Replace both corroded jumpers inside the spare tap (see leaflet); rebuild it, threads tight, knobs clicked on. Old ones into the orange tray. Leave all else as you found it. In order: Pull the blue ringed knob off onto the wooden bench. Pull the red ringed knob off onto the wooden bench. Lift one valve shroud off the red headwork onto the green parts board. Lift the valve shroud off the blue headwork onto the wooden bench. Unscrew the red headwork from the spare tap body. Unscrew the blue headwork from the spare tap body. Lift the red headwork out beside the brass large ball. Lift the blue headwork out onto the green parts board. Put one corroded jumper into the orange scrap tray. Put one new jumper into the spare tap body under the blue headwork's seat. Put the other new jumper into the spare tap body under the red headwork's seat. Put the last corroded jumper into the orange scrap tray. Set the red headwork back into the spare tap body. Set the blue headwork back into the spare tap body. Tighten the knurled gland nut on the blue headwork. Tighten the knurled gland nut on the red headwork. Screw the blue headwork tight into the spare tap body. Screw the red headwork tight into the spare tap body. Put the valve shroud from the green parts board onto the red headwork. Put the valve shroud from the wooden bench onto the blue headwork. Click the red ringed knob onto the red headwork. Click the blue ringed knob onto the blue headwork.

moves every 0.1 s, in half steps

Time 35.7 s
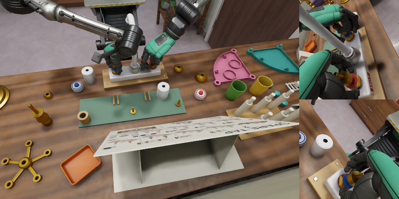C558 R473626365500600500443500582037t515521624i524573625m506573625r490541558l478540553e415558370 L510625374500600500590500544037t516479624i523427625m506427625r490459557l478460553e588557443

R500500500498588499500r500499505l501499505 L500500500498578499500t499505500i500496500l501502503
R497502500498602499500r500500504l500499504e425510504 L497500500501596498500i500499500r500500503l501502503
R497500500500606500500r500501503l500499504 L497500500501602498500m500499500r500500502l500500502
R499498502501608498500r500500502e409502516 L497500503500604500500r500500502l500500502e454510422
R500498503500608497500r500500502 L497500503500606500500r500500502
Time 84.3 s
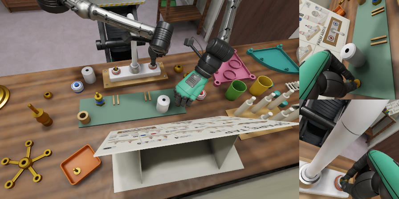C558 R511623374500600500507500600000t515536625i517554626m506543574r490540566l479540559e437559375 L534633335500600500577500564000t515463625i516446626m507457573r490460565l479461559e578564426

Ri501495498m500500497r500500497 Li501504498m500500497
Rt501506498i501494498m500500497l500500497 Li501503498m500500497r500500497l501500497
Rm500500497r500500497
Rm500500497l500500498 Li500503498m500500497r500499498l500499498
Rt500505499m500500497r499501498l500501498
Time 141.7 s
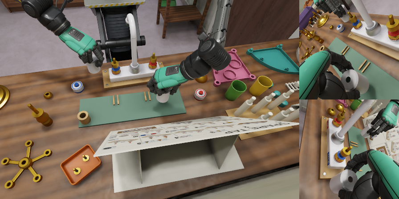C558 R453614364500600500595500468038t515520624i524572625m506573625r490540558l479540553e353546399 L517617337501600499599499484038t515481624i524427625m506428625r490460559l479460554e560556406

R529458504499510502500t501520495i499490498m500491497l500501498 L489450570500452503500t501480496i499511498m500508498r500499497l500499498e600462580
R533454502500510500500t501518496i499491498r499501498 L484444579502442501500t501482496i499510498l500499498e594458596
R535448499500510500500t501517496r499501499l500501499e523472477 L480440589502434501500t501484497i499509498m500507498e583454602
R538448502500508500500t501518496 L477436594502430504500t501485497m500506498r499499499l500499499e568456602
R543448500500508500500t502520495i498490498r500502499 L475434592500434506500i499508498e552454599
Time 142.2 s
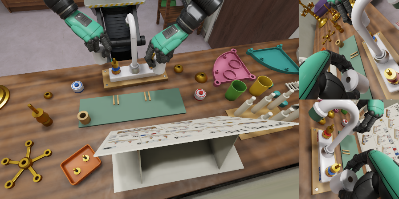C558 R462602365500600500592500461038t515520624i524572625m506573625r490542557l478542551e358540394 L513602358501600499592499539039t515481624i524427625m506428625r490459557l478459551e583544431

R547454501500508500500t502523495i498488498m500489497 L475442590502442504500i499509498r500499499
R549460498500508500500t502524494 L477454584503450503500t502482496i498510498m499508498r500498499
R544486498500506500500t502525493i499487497m500488496 L483486565503462503500t502479495i498512498m499510497
R535514499498504499500t502524494m500488497 L490516542502474501500t502477495
R520538499 L496540520t502477494i499513497m500510497
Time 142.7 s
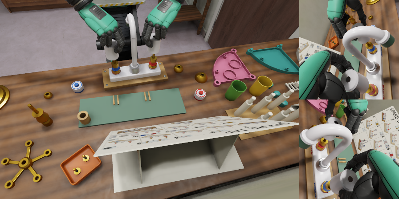C558 R473598365500600500590500456038t515520624i524572625m506573625r490543556l478542551e367536386 L509598375500600499572501569038t515481624i524427626m506428625r490457556l478459551e590540448

R506548500500502500500t502522495i498489498m500489497 L499548507503496500500
R499534502t502521496i498490498m500490497e504504495 L499534502t501481496i499511498m500508498
R499512502t502519496i498491498m500491497e504498498 Lt501485497i499509498m500506498
Rt501517496m500492497 L499500502t501486497
Ri499492498
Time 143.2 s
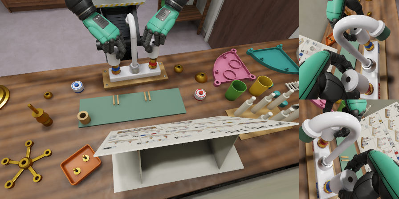C558 R473604365500600500589500455038t515519624i523572625m506573625r490543556l478542551e369538384 L509604375500600500572500570039t515481624i524427625m506428625r490457556l478459551e590542447

Rt501517497 Li499508498
R500500500t502522495i499490498m500490497 Lt501482497i498509498m500507498
R502508501t502527493i498487497m500488496 L503504497t502480496i498511498m500508498
R503522503t502528493 L508514491t502479496
R502534501t502527493 L506530490m500509498e500502494
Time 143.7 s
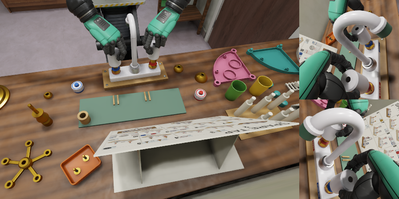C558 R474607365500600500589500455038t515520624i523572625m506573625r490543556l478542551e370538384 L510606374500600500572500570038t516481624i524427626m506428625r490457556l478459551e590542447

R502540501t503526493 L504544493t501480496e499506492
R502538501t502525494m500488497 L501552498e499512492
R499542502t502523494i499488497m500489497 L502558501e498514487
R500534500i499489498 L500548500t501483496i499510498m500508497e498512490
R499532502t502521495m500490497 L500536500t501483497m500507498e500514494
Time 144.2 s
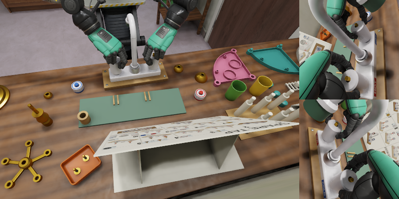C558 R474617365500600500589501455038t515520624i524572625m506573625r490543556l478542551e371543382 L510619374500600501572500569039t516481624i524427626m506428625r490457556l478459551e589545444

R500520500t502520495i499490498 L502518501t500484497e498504496
Rt502519496m500491498 Lt500485497i499509498m500506498e500502500
Rt502518496 Lt500483497i499510498m500507498
Lt500480496i499511498m500508498
Lt501476494i499513497m500510497
R500500500500498500500t501509499i499495500m500496499 L501504498500498500500t500488498i499506499m500505499
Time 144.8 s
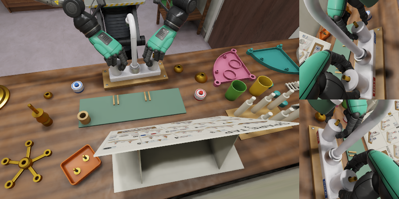C558 R474619365500600500589500455038t515520624i524572625m506573625r490543556l478542551e371544382 L510620374500600500572500569038t516481624i524427625m506428625r490457556l478459551e589546443

R500500500500496500500t500501500i500500501m500500501 L501504498500496500500t500501500i499500500m499500500
R500500500500494500500t500499500i500501500m500501500 L503502500500494500500t500501500i500499500m500499500
Rt500499500i500502500m500502500 Lt500501500i500498500m500498500
R501486498500496500500t500501499i500500499m500500499 L500488500500496500500t500502500i500498500m500497500
R500462500500498500500t500501500i500500499 L499464502t500503500i500497500m500497500
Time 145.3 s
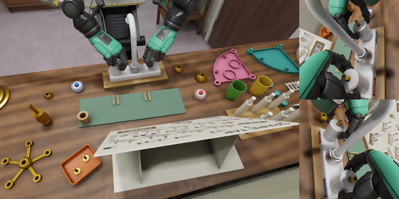C558 R474619365500600500591500458043t515517625i524574626m506575626r490543556l478542551e371544382 L511620373500600500570500572043t516483624i524425626m506426625r490457556l478459551e589546444

R500436500t500495500i500506500m500505500r500499501l500499501 L500436500500500500500t500505500i500495500m500494500r500501501l500501501
R497420500t500492500i500508500m500508500r500499502l500500503 L503418500t500505500i500494500m500493500r500500503l500501504
R484430497r500498506l500499504 L516426490500502500500m501495500r500501505l500501503
R464456487t500497500r500499504l501497504e467482529 L537454479500504500500r500503505l501501506
R448490481r500497504l501498504 L560488465500504500500r500502505
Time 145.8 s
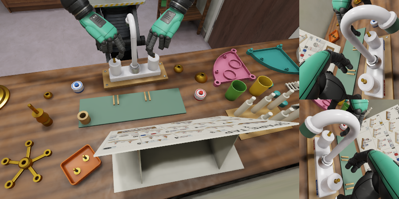C558 R470603364500600500591500459057t515510624i524582625m506582625r490541561l478540555e366538387 L514604372500600500570500571056t516489624i524418626m506418625r490459561l478460555e590542448

R435518477t500501500r500499505l501499504 L580516453500504500500t499500500r500501505l501501504
R430536476 L590536449500506500500r500500502e502512501
R429542475 L593544448500506500500r500500502e500510494
R430548476 L590548449500504497500
R433550476 L589552450500504497500
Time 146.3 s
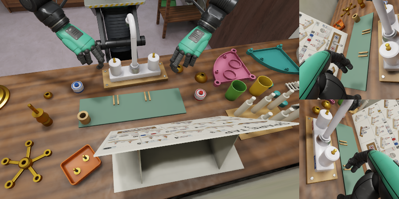C558 R452611358500600500591500459057t515511624i524582625m506582625r490540566l479539559e354544398 L536612358500600500573500568056t515489624i524418626m507418625r490460566l479461559e590545448

R433552476 L587556452498504499500
R435554477 L586558453498506499500
R442556481 L574558461
R455554485 L553554472498504499500
R471542491 L531538482
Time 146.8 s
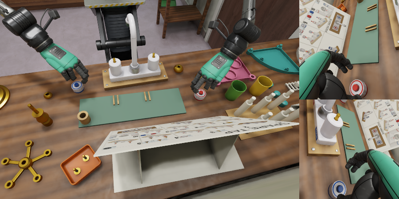C558 R437625352500600500591500459057t515511624i524582625m506582625r490540566l479539559e349549405 L556627348499600500576500565056t515489624i524418626m507418625r490460566l479461559e588552440

R487520497 L514518493
hold
hold
hold
R500500500
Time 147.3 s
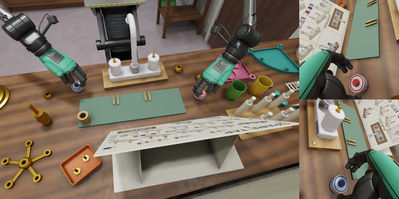C558 R435628352500600500591500458057t515511624i524582625m506582625r490540566l479539559e349549405 L557629347500600500577500564056t515489624i524418626m507418625r490460566l479461559e587554439

R500504500 L498502499
R501520498e506498490 L498516499
R501536498e509498484 L497532497
R500544497 L498544499e493510486
R498544499t500503500i500498500m500497500 L498544499t500497500i500502500m500502500
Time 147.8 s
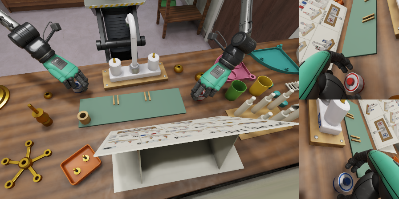C558 R435636351500600500591500458056t515511624i524582625m506582625r490540566l479539559e351550402 L557636346500600500577500564056t515489624i524418626m507418625r490460566l479461559e586556437

R500530500500498500500t501508500i499496500m500496499 L501526498t501492500i499504500m500504500
R500516500t500502500i500498500m501498500 L499514502500498500500t500498500i500502500m500502500
Rt500504500i500495500m501495500 L500502500498500499500t500496500i500505500m500505500
R500500500500504500500t500504500i500495500 L500500500501504498500t500496500i500505500m500505500
Rt500504500i500495500m500495500 L500500500500504500500i500506500m500505500
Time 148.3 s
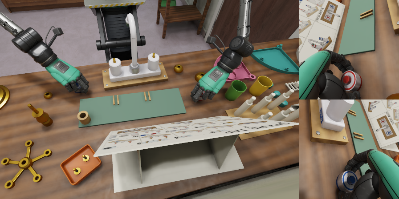C558 R435639351500600500591500458043t515518624i524575625m507576625r490540566l479539559e352550401 L557639346500600500577500563042t515482624i524425626m507425625r490460566l479461559e585557436

Rt500504500i500495500m500495500 Lt500496500i500506500m500505500
Rt500504500i500495500m500495500 Lt500496500i500506500m500505500
Rt500504500i500495500m500495500 Lt500501500i500506500m500505500
Rt500499500i500498500m499500500 Lt500491499i499504499m500504499
Rt501514497i499494499m499494498r500500499l500500499 Lt502475494i499510497m499509497r500500497l500500498
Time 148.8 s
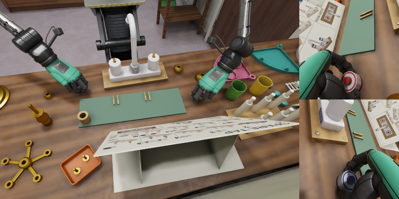C558 R435639351500600500591500458038t515519625i524570626m506572626r490540566l479539559e352550401 L557639346500600500577500563036t515481625i524431626m507430625r490460566l479461559e585557436

Rt502529492i498488497m499487495r500500497l500500498 Lt504461487i498515495m499514494
Rt504539486i498482494m500482493l501500497 Lt504462486i498517494m499516493r500500497l501500497
R500496500t503536487r500500497 L500496500t504462486i498520494m500519493r500500497
R500486500t503536487i498480494m500480493r500500497l501501497 L499486502m500519493l501499497
R502474501t502529491i498485496m499483495 L497474503t503466488i498518495m500517494r500500497
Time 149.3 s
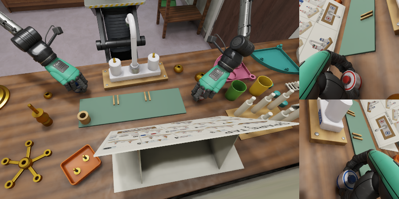C558 R435637351500600500591500458032t515523624i525569625m507571625r490540561l479540555e352550401 L557638346500600500577500563033t515478624i525431625m507430625r490460561l479460555e586557436

R513454506t501521495i498489498m499488497r500500497l500500498 L488456508500498500500t502473491i497514496m499514495r500500497l500500498
R526438510500502500500t501516496i498493498m499491497r500501497l500500498 L471442515500496500500t502480495i498510498m499510497l500500498
R545436515500504500500t500511498i498494499m500493498l500500498 L447440531502494501500t501485497i498507499m499507498r500499497l500500498
R559446520500504500500t500509498i499496499m500495498r500501498l500501498 L424448545502492501500t501489498i499506499m500506499l500499498
R565450523500504500500t500508498 L411452553502490501500t501491499i499505499m500505499e512466535
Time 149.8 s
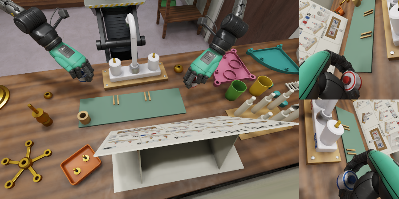C558 R446623355500600500590500456035t515521624i524570625m506571625r490541557l479540552e352547400 L545624354500600500574500567035t515479624i524430626m506429626r490459557l479460552e589550443

R564448524500504500500t500511498i499495499m500494498r499501499l500501499 L409452553502490501500t501492499i499504499m500504499r499498499l500499499e509468529
R561446524500504500500t501515497i499493499m500492498l500501499 L411448553502492501500t501488498i499506499m500505498l500499500e507472525
R560446523500504500500t501521496i499491498m500490497r500501499 L413444554502494501500t501486497m500506498
R560444523500504500500t501521495i499490498r500502499 L416440551502494501500t502484497i499507499m500507498l500499500
R561444521t501520496 L418440548502492501500t502482496i499508498
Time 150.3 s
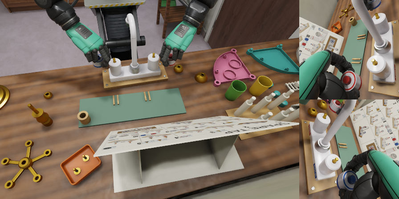C558 R462609361500600500588500452034t515522624i524569626m506571625r490543556l478541551e359542392 L522610367501600500569500573035t515479625i524430626m506429625r490458556l478458551e591544449

R564452524500502500500t501517496i499491498 L425450543502494501500i499509498m500508498
R562462523500504500500t501516496i499492498m500491497 L433466537502494501500t501483497
R546490517t501514497i499493498m500492498 L455494524t501484496i499508498
R527516508t501513497i499494498m500493498 L475518513
R510520504 L489520506t501486497i499507498m500507498
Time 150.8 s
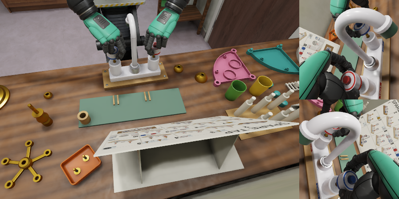C558 R474605365499600500587501451034t515521624i524569625m507571625r490543556l478541551e369539384 L510607374500600500566500575034t515479624i524431626m506430626r490457556l478458551e590541447

R503508500498500499500t501514497 Lt501485497
Rt501517496i498492498m499491497 Lt501482496i499509498m500508497
R499498502t501519496i498491498m499490497 L500498500t502480496i499510498m499509497
R499500502t502523494i498489497m499488496 L500500500t502475493i498512497m499512496
R499508502t502526493i499487497m500487496 L501510498t504463487i497518495m499517493
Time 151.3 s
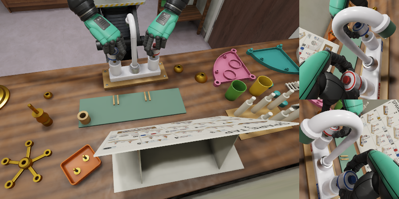C558 R474606365500600500587500451033t515522624i523569625m506571625r490543556l478541551e370540384 L510607374500600500566500575034t515479624i524431625m506430625r490457556l478458551e590542446

R499516502497500500500t502527492m500486495 L501520498t504462486i497519494m500518493e498498496
R499518502 L501526498t504462486i498520494m500519493
R499518502 L500524500
R499522502 L501530498
R501518498 L501522496
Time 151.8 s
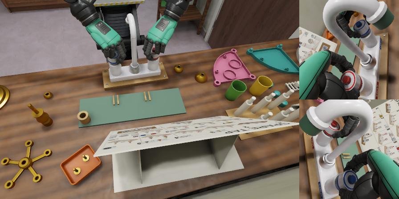C558 R474611365500600498587499451033t515522624i524569625m506571625r490543556l478541551e370541383 L510612374500600500566500575032t516479624i525432625m507431625r490457556l478458551e589542445

R501518498 L503524500
R501518498 L503528500
R500522497t502530490i497486496m500485495 L504528498
R501526496t503534488i497484495m500483494 L504526498
R500526497t504537486i497482494m499482493
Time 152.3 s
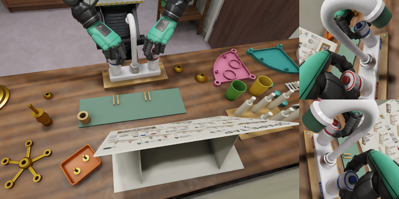C558 R474612365501600497587498451032t515522624i523568625m506570624r490543556l478541551e370543383 L509613374500600499566501575032t516479624i525433625m507431624r490457556l478458551e589543445

Ri498483495
hold
Rm500483494
R498520496 L504522498
R498512496 L504512498
R498502496 L504502498
R498496496 L504496498
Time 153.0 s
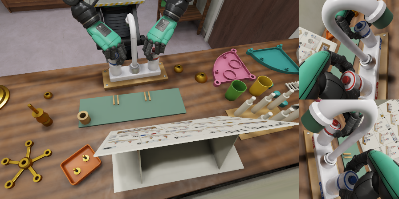C558 R474612365500600498587499451032t515522624i524568625m505570624r490543556l478541551e370543383 L509612374500600500566500575032t517479625i525432625m507431625r490457556l478458551e589543445

R500492497 L503494497
R500492497 L503494497
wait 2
R500496497t501520495i499491498m500491497 L503498497t501479495i498510498m499509497
R500500497t500499500i500499500m500499500 L503500497t500501500i500501500m500501500
Ri500501500m500501500 L503500500500498500500i500499500m500499500
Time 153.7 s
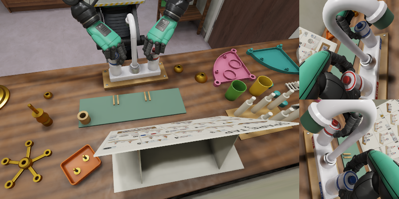C558 R474612365500600498587499451035t515520624i524569625m506571625r490543556l478541551e370543383 L510612374500600500566500575035t517481625i525431626m507430625r490457556l478458551e589543445

R500500497500498500500t500499500i500502500m500501500 L503500500500496500500t500501500i500498500m500498500
Rt500499500i500502500m500502500 L501500498501496498500t500501500i500498500m500498500
R500496500502498501500t499499500i500503500m500503500 L501496498501496498500t500502500i500498500m500498500
R500480500502498501500t499493499i499508500m500509500r500498503l500500502 L500480500t499507499i499492499m500493500r500501502l501502502
R500460500t499497500i499504500m500504500r500497503l500499503 L500460500t498502500i499496500m500497500l501502503
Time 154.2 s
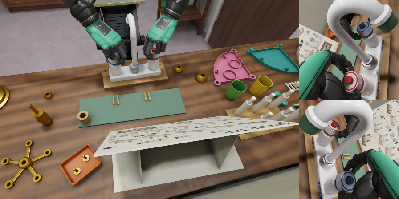C558 R474609365500600499588500452047t515515624i524575625m506577625r490542558l478541552e370542383 L510610374500600500564500577046t517485624i525425625m507424625r490458557l478459552e589543445

R497436503500496500500t500494500i500508500m500508500r500498506e488468511 L502444504500504500500t498504500i499493500m500493500r500502506l501503503
R489422506500494500500t500492500i500511500m501511500l501498505e483464517 L505436510500508500500t499507500i499490500m499490500r500501504l500501505e504480522
R471422515502488501500t500487500i500516500m501516500r500500503l500500503 L519446527500518500500t500512500i499486500m499485500
R452430524503480500500t500486500i500515500m500515500r500500502l500500503 L535456542500526500500t500515500i500484500m500483500r500500502
R433446534503476500500m500508500r500500502 L550460555500530500500i500489500m500489500r500500502l501500502
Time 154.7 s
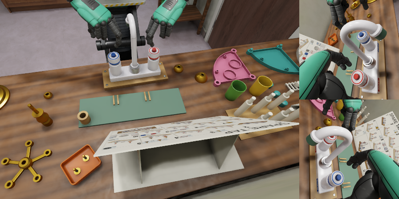C558 R468592368500600499592500460077t515502624i524592626m506594625r490540563l478540557e362536390 L514597379500600500572500569074t515497625i524409626m506408626r490460562l478461558e592541455

R422458541502474501500r500500502l501500502 L559456560500528500500r500500502
R419470544502472501500r500500502 L554456563500522500500r500500502
R423482539502472501500r500500502 L541460565500516500500r500500502l500500501
R442498529502478501500l500499501 L529474555501512498500
R463510518504484501500 L518492540503508500500
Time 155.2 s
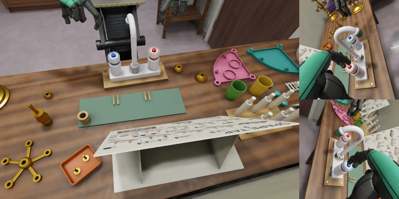C558 R449586378501600499599499483085t515497624i524596625m506597625r490540566l479539559e347543409 L526587396500600499584501554085t515503625i524404626m506403625r490460566l479461560e592548477

R482510508503490503500 L510500519
R494506500502496501500
hold
hold
L499500502
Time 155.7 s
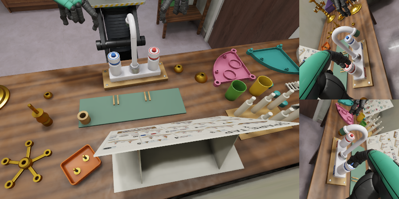C558 R447587378500600500599500486085t515497624i524596625m506597625r490540566l478539560e346544411 L527587397500600500584500553085t515503625i524404626m506403625r490460566l479461560e592549479

hold
hold
hold
hold
hold
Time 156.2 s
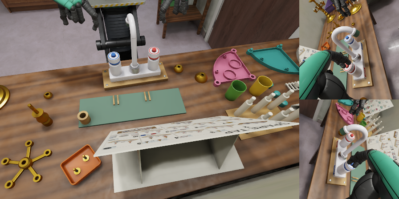C558 R447587378500600500599500486085t515497624i524596625m506597625r490540566l478539560e346544411 L527587397500600500584500554085t515503625i524404626m506403625r490460566l479461560e592549479

hold
hold
hold
hold
hold
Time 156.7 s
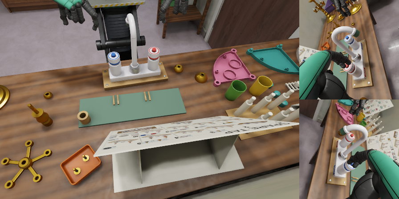C558 R447587378500600500599500486085t515497624i524596625m506597625r490540566l478539560e346544411 L527587397500600500584500554085t515503625i524404626m506403625r490460566l479461560e592549479

done
